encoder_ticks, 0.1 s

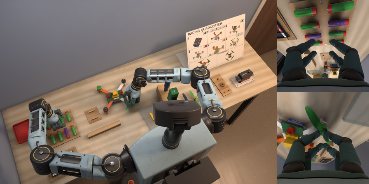R joints 69 28 -87 90 -94 69 43, 456 -13 76, -9 33 -94, -96 -27 0, 8, tips 19 -13 130, 19 11 131, -19 6 130, -19 -5 130. L joints 91 64 -109 77 -71 73 0, 497 385 98, -5 -23 -97, 99 -14 -2, 36, tips 18 26 131, 19 -26 131, -19 -26 131, -19 26 131. Torso joints 725. Base. Camera -175 285 1477, 42 -23 -88, -44 -90 3
2839,2372,1064,3075,984,2835,2538,8,19,-13,130,19,11,131,-19,6,130,-19,-5,130,3080,2771,807,2920,1242,2875,2050,36,18,26,131,19,-26,131,-19,-26,131,-19,26,131,725,0,0,2048

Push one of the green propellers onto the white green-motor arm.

2835,2371,1061,3073,981,2831,2536,0,19,-6,127,19,-3,125,-19,-5,125,-19,5,125,3079,2771,807,2920,1242,2875,2050,35,18,26,130,19,-26,131,-19,-26,131,-19,25,131,725,0,0,2048
